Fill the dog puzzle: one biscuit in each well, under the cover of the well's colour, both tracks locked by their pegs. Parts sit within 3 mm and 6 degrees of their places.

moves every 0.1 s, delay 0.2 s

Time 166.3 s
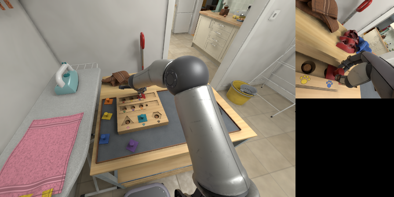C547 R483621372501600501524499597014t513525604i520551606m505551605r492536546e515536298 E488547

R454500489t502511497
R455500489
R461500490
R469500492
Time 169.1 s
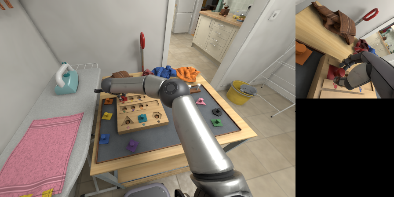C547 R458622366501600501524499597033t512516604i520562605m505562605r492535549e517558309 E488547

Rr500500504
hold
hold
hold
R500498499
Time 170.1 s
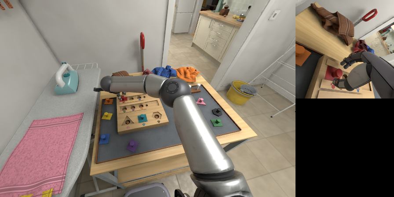C547 R457617366501600501525499597036t512515604i520564605m505564605r492534555e518557308 E488547

R452501440500521500500
R456508444500521500500
R463515452499518500500
R476520468499512500500e471518487
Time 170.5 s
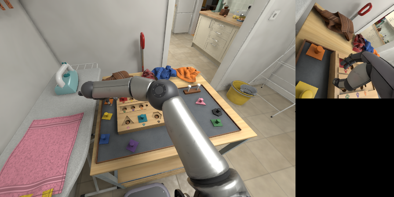C547 R443617348500600501544499590036t512515604i520564605m505563605r492534555e504556303 E488547

R487520482e482518494
R495515493500503501500
hold
hold
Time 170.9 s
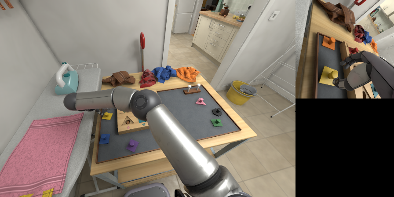C547 R437624340500600500554500584036t512515604i520564605m505563605r492534555e496562300 E488547

R500500499500500500500
hold
hold
R500504499t500505500i500494500m500495500
R501508499
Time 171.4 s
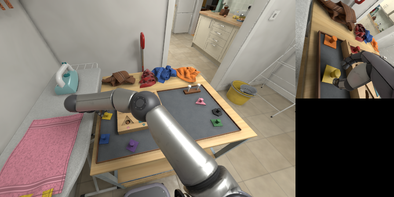C547 R437624340500600500554500584036t512515604i520564605m505563605r492534555e496562300 E488547

R501511499i500494500m500495500
R500510499t500504500i500494500m500495500
R500506499i500494500m500495500
Rt500504500i500494500m500495500
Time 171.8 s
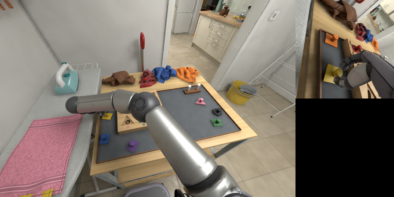C547 R437627340500600500554500584024t512520604i520557606m505557605r492534555e495564300 E488547

Rt500504500i500494500m500495500
Rt500504500i500494500m500495500
Rt500499500i499499500m500495500
Rt500503499i499497499m500499499
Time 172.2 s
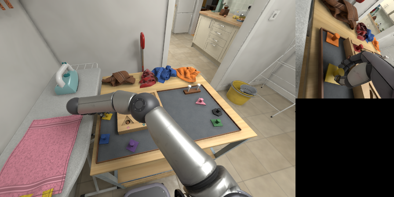C547 R437628340500600500554500584015t512523605i521550606m505551606r492534555e495564300 E488547

Rt501509498i499496498m500498498r500500499
Rt501512497i499495498m500498498r500500497
Rm500497498
Ri499494498m499495498
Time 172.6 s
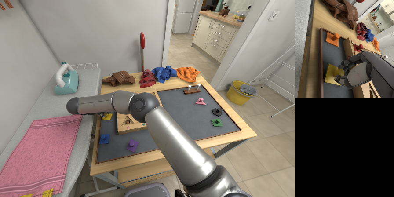C547 R437628340500600500554500584014t512524604i520550606m506551605r492534554e495564300 E488547

R501499499r500500498
Rt501510497r500500498
Rt501511497r500500498
Rr500500498
Ri498493498r500500498
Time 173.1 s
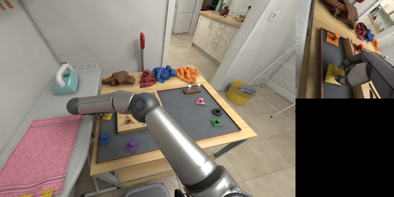C547 R437628340500600500554500584013t512524604i520550606m505551605r492534550e495564300 E488547

Rr500501498
hold
R501494500500499499500
R501485500r500501499
R509472504501497500500
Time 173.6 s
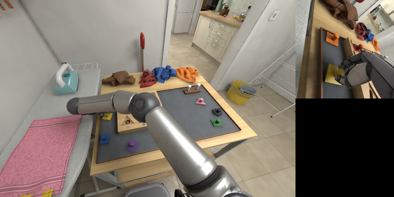C547 R437628340500600500554500584013t512524604i520550606m505551605r492535548e495564300 E488547

R521460511502496500500
R539459521504493501500e546467516
R555467530505491501500e561470519
R566480537505489501500e571476518
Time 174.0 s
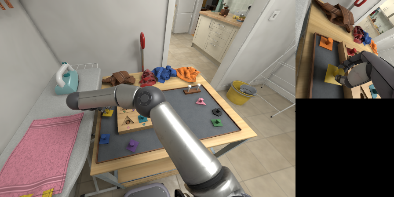C547 R443617343500600502550498586013t512524604i520550606m505551605r492536547e503555302 E488547

R572490540506488500500e573482514
R573496540506488500500e573489509
R573499540506488500500e572494504
R572501539506489500500e568498499
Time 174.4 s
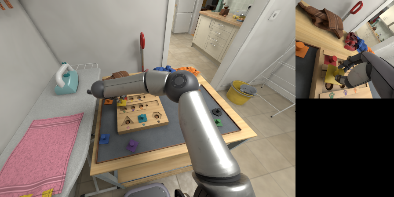C547 R465612356499600509538492592013t512524604i520550606m505551605r492536547e526549307 E488547

R569502538505490500500e563503496
R561504533504492500500
R549507527503494500500
R535510518503496500500
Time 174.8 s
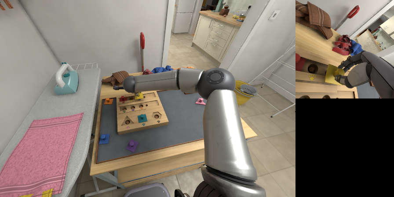C547 R488613369497599514527487595013t512524604i520550606m505551605r492536547e547549307 E488547

R519512510
R508511504
hold
hold
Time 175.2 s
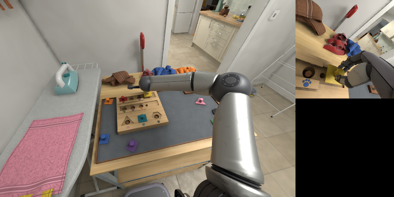C547 R498617375496599516524485596013t512524604i520550606m505551605r492536547e554551306 E488547

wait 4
R498499499
hold
hold
hold
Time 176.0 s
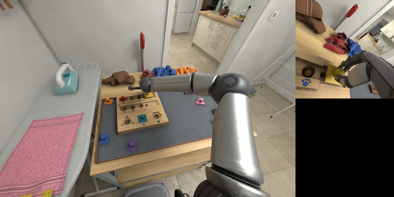C547 R498618375496599516524485596013t512524604i520550606m505551605r492536547e554551306 E488547

hold
R499502499501499501500
R499505498501498502500
R500505497
R500503496
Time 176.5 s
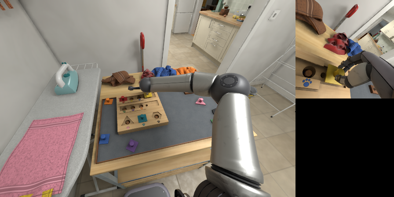C547 R497619375495598517523485596013t512524604i520550606m505551605r492536547e554552306 E488547

R500501496
R499501498498500500500t500511497m501496499r499501499
R499502500494500499500
R498503503491500498500
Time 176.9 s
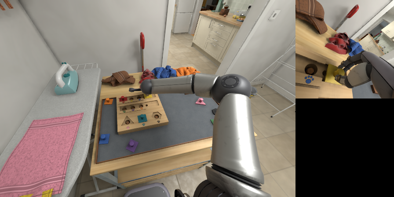C547 R498620374494598517522485596013t512524604i520550606m505551605r492536547e555552306 E488547

R497503504489500497500
R497502504489500497500
R498502502
R499501501
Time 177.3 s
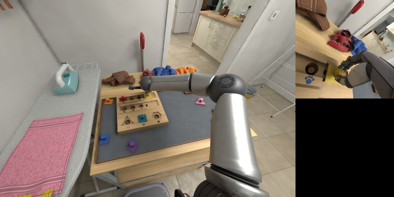C547 R497621375497600506522495597014t512524604i520550606m506551605r491537546e552553307 E488547

R500500500499500500500
hold
hold
hold
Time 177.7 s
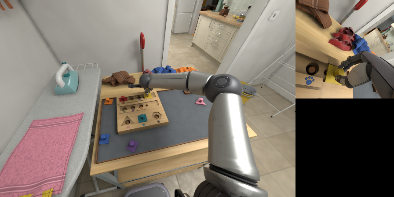C547 R497621375497600502522498597014t512524604i520550606m506551605r491537546e551553308 E488547

hold
R492500497
R483500495
R469500492e480503505
R458500490
R451500489
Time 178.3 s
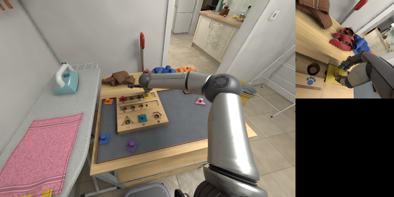C547 R493621374497600502522498597013t511525604i520550606m506551605r491537546e547553308 E488547

R451500488
R456500490t502511497m499495498
R464500491
R474500493
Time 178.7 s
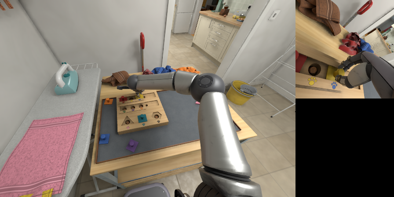C547 R478621371497600502522498597013t511524604i520550606m506551605r491537546e536554310 E488547

R482500495e487505501
R489500497
hold
hold
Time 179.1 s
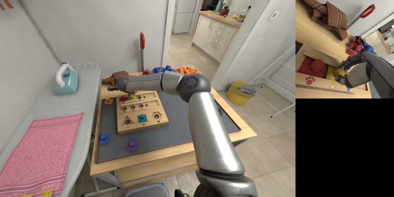C547 R471621370497600502522499597013t512524604i520550606m505551605r491537546e530555310 E488547

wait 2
Rt501506499i500496499m500498499
Rt499500500i500499500m500499500
Rt500498500i500502500m500502500
Rt500497500i499503500m500503500
Rt500497500i500504500m500504500
Rt501493500i500511500m500508500r500499502
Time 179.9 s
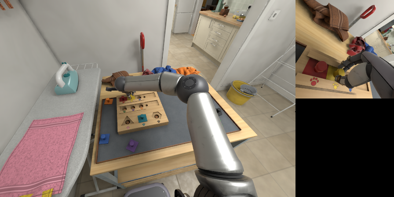C547 R470621369497600502522499597018t511522604i520551606m505553605r491537546e530555310 E488547

Rt501493500i500511499m500509500r501498505
Rt501495500r501498506
Rr500498505
Rr500499504
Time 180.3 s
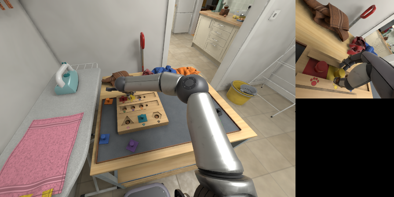C547 R470621369497600502522499597033t512516604i520561605m505561605r491535550e530555310 E488547

Rr500500503
hold
R500498499
hold
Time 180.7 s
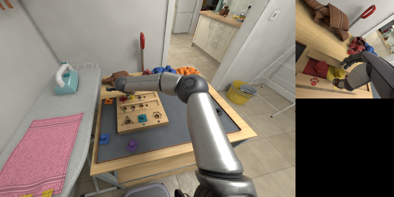C547 R470621369497600502522498597036t512515604i520564605m505563605r492534555e530555310 E488547

R500493499
R500486499
R495482489500497500500
R487485471500490500500
R478491451500481499500e510484495
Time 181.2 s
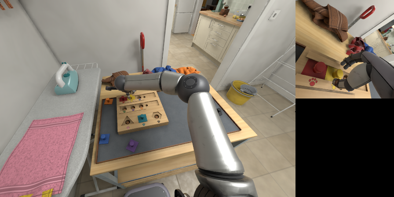C547 R470618369497600502522498598036t512515604i520564605m505563605r492534555e531553309 E488547

R472496437500473499500e512485495
R469498430500466499500e512487495
R468499427500461499500e510489495
R468499427499458499500e507491496
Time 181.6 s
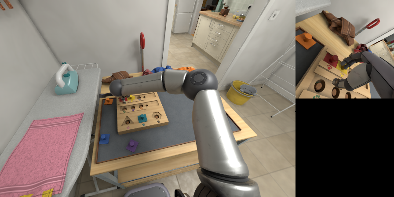C547 R462616351498600502495498600036t512515604i520564605m505563605r492534555e534548308 E488547

R468500426499456498500e503493497
R468501428499458498500e497496498
R469504429500461499500
R472508436500467499500
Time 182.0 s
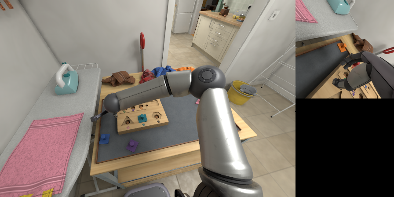C547 R451616327499600501449499586036t512515604i520564605m505563605r492534555e535546307 E488547

R477514446500474499500
R483518462499482499500
R490520477499489500500
R495516490
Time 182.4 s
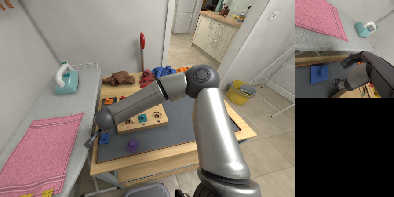C547 R443620309500600501424500565036t512515604i520564605m505563605r492534555e530546307 E488547

hold
hold
hold
hold
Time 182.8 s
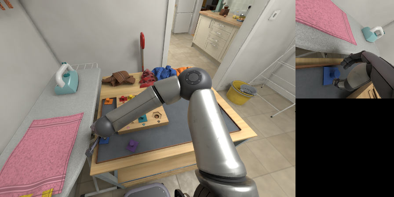C547 R442624306500600500421500561036t512515604i520564605m505563605r492534555e528548307 E488547

hold
R500500500
R501500501
hold
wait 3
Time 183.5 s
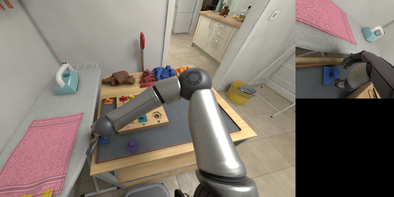C547 R443624306500600500421500561036t512515604i520564605m505563605r492534555e528548307 E488547

R500504499t500505500i500496500m500495500
R500509499
R500512498t500505500i500496500m500495500
R500510499t500504500i500496500m500495500
R499506499t500504500i500496500m500495500
Rt500504500i500496500m500495500
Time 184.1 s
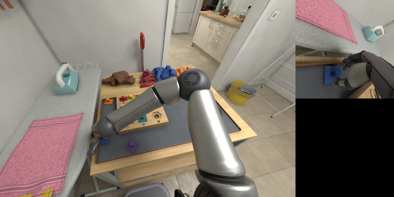C547 R443627306500600500421500561027t512520604i520559605m505558605r492534555e527550308 E488547

Rt500504500i500496500m500495500
Rt500504500i500496500m500495500
Rt500504500i500496500m500495500
Rt500499500i500496500m500500499
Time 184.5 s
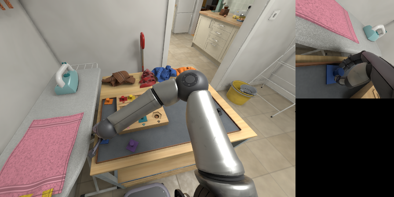C547 R443628306500600500421500561017t513524604i520555605m505552606r492534555e527550308 E488547

Rt500503499i500499500m500498499
Rt501508498i500499499m500496498r500500499
Rt501512497i499498499m500495498r500500497
R500499499t501509498
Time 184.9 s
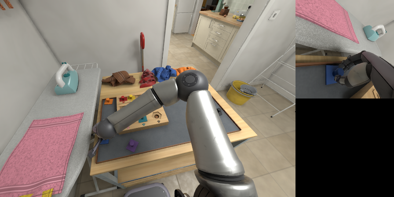C547 R442628306500600500421500561015t513524604i520553605m505551605r492534555e527550308 E488547

R500491499500501500500t500508498i499496499e503498500
R501481501500503500500r500500498
R506466507501509501500r500500498
R513458515501516501500
